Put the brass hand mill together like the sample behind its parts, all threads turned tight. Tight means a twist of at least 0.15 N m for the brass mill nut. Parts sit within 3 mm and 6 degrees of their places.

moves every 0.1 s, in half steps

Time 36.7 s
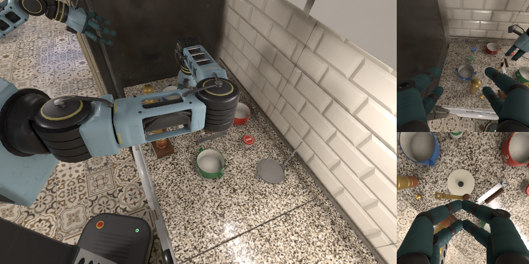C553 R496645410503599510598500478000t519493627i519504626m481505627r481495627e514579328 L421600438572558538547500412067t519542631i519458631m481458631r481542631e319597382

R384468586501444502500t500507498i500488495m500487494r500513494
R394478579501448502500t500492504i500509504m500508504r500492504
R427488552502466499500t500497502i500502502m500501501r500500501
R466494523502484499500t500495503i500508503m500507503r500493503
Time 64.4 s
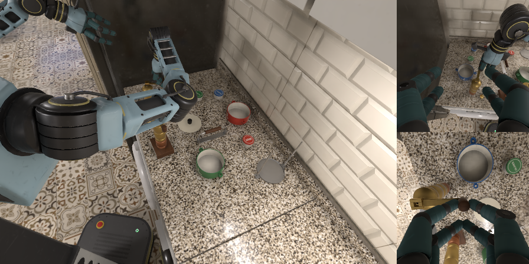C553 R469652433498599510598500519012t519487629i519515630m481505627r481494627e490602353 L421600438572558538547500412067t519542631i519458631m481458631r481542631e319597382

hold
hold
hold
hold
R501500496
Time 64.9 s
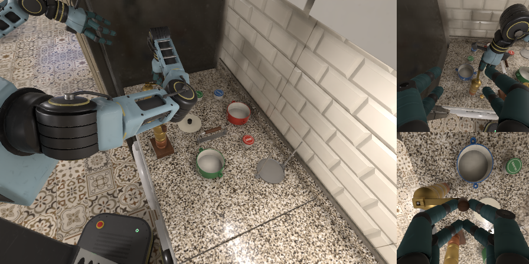C553 R469652433498599510598500519012t519487630i519515630m481505627r481494627e490602353 L421600438572558538547500412067t519542631i519458631m481458631r481542631e319597382

hold
Ri500479489m500489494r500511494
hold
hold
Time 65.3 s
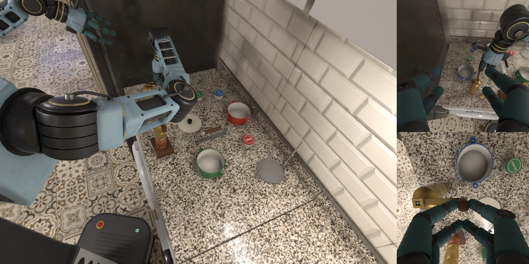C553 R470652432498599510598500519012t519487630i519515630m481505627r481494627e490602352 L421600438572558538547500412067t519542631i519458631m481458631r481542631e319597382

R499498503500492500500
R501498508500484500500
R500498513500480500500
R500498513500480500500
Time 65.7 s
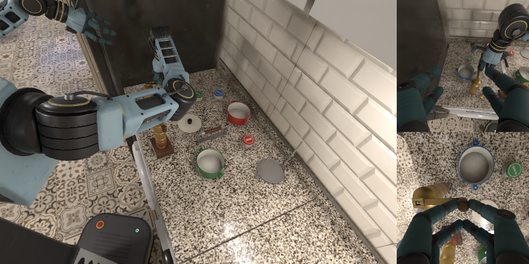C553 R470652434497599510597501526012t519487630i519515630m481505627r481494627e489601354 L421600438572558538547500412067t519542631i519458631m481458631r481542631e319597382

R499498503500494500500
R499498492502508499500
R498498484502518499500
R500498481500522500500
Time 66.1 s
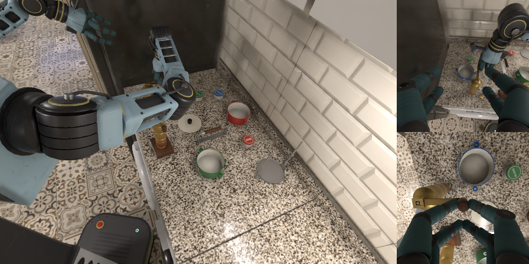C553 R470652434497599510597500525012t519487630i519515630m481505627r481494627e490601353 L421600438572558538547500412067t519542631i519458631m481458631r481542631e319597382

R499500479500522500500
R498500482500524500500
R496498482500522500500
R496498484500520500500
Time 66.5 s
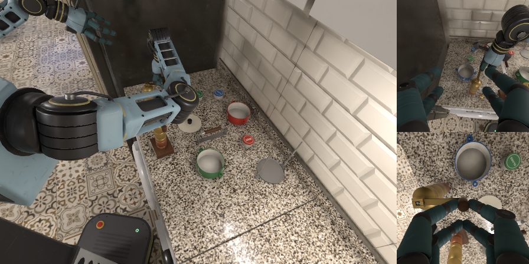C553 R470652431498599511599500512012t519487630i519515630m481505627r481494627e492602351 L421600438572558538547500412067t519542631i519458631m481458631r481542631e319597382

R497498492500508500500
R499498503500492500500
R502498510500482500500
R500498513500478500500
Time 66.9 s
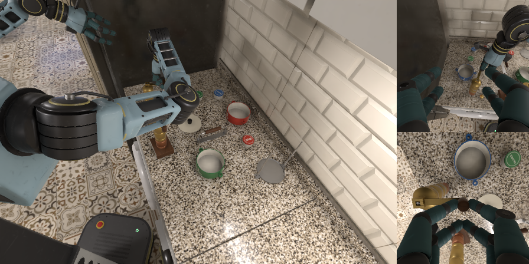C553 R470652431498599510599501512012t519487630i519515630m481505627r481494627e491602351 L421600438572558538547500412067t519542631i519458631m481458631r481542631e319597382

hold
hold
R497498499
hold
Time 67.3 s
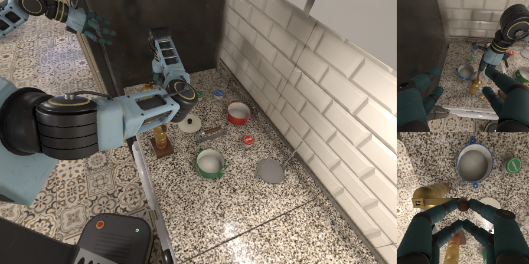C553 R470652432497599510598501518012t519487630i519515630m481505627r481494627e491602352 L421600438572558538547500412067t519542631i519458631m481458631r481542631e319597382

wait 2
Rt500509497i500481491m500490495r500510495
Rt500504499i500492497m500496498r500504498
Rt500499500i500501500m500501500r500499500
Rt500498500i500503500m500503500r500497500
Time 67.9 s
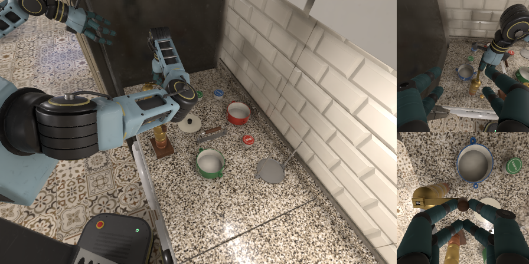C553 R469652432497599510598501518014t519486630i519516630m481506628r481493627e491602352 L421600438572558538547500412067t519542631i519458631m481458631r481542631e319597382

Rt500496500i500505500m500505500r500496500
Rt500486500i500514500m500517502r500483502
Rt500484500i500512500m500519503r500482503
Rt500485500m500517503r500483503
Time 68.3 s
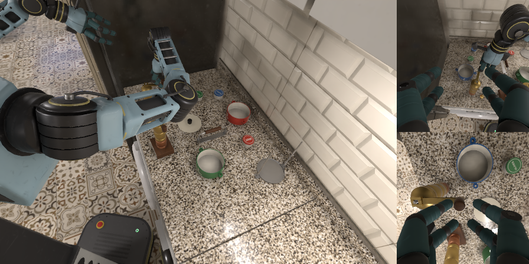C553 R470652432497599510598501518036t519474631i519526631m481519629r481481629e491602352 L421600438572558538547500412067t519542631i519458631m481458631r481542631e319597382

Rt500496501
Rm500505501r500494501
Rt500503500m500503500
Rt500502500i500500501m500502500
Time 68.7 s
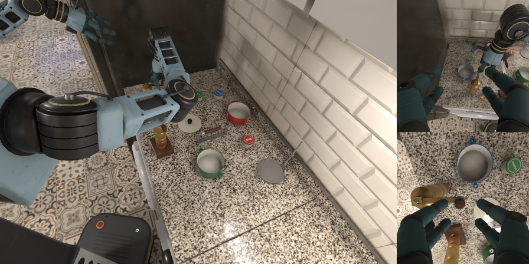C553 R470652432497599510598501518043t519470631i519529631m481529631r481471631e491602352 L421600438572558538547500412067t519542631i519458631m481458631r481542631e319597382

hold
hold
R499492496 L492508490503498497500t500501500i500498500m500498500r500501500
R499482496 L488522483504498494500
R499466496 L482548479509496488500i500499500m500499500
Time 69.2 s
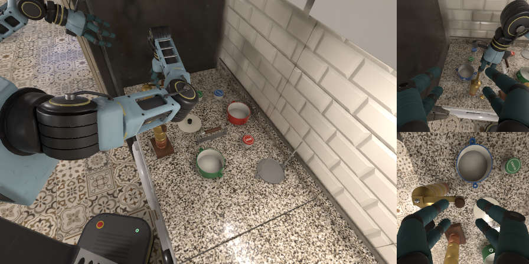C553 R470650432497599510598501518043t519471631i519529631m481529631r481471631e491601352 L420603436573556540548500412069t519543631i519457631m481457631r481542631e317599381

R497452497t500501500i500498500m500499500r500501500 L479572476511494483500
R497442497t500504499i500493498m500494499r500506499 L475600473513492478500
R497438497t500501500i500499500m500499500r500501500 L474618469516490475500
R499434496 L473630467518490472500
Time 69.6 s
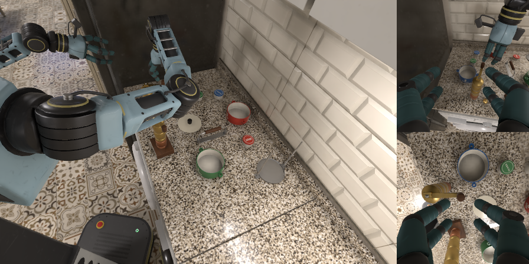C553 R469641432497599511598501518037t519473631i519526631m481527631r481474631e492598353 L416620432577542548553501415069t519543631i519457631m481457631r481543631e309612372

R499438496 L474634465520488472500
R499458498 L474636465520488472500
R499484498 L476638464520488472500
L475636466520490472500
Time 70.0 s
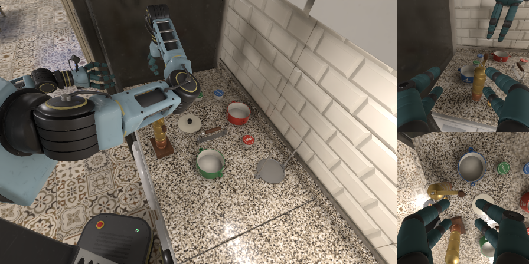C553 R469634432497599510598501518040t519472631i519528631m481528631r481472631e492595354 L412644427579523557559501419069t519543631i519457631m481457631r481543631e306628353

L475634466520490472500
L475620466516490475500
L476602468515490477500
L479574471511492483500
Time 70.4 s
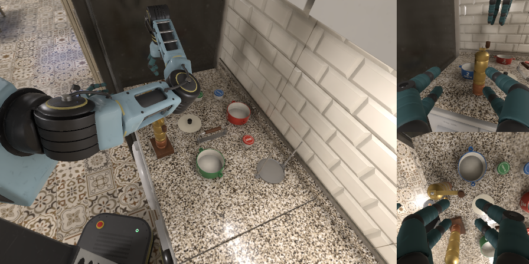C553 R470634432497599510598501518040t519472631i519528631m481528631r481472631e492595354 L408664422577505563563500422069t519543631i519457631m481457631r481543631e311637338

L483552476509494488500
L489528487
hold
hold
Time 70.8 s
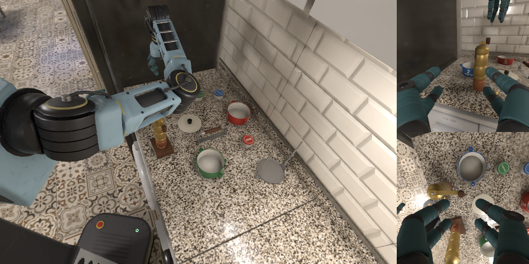C553 R470635432497599510598501518040t519472631i519528631m481528631r481472631e492595354 L406670420576500565565500424069t519543631i519457631m481457631r481543631e313639334

L499498498
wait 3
B501502497
B503508489
B507517476
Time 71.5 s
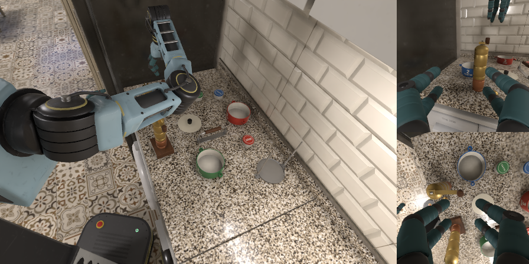C553 R471635432497599510599501517040t519472631i519528631m481528631r481472631e491595354 L407669420577500564564500423069t519543631i519457631m481457631r481543631e313639336

B510526463
B514534451
B517540441
B520546433
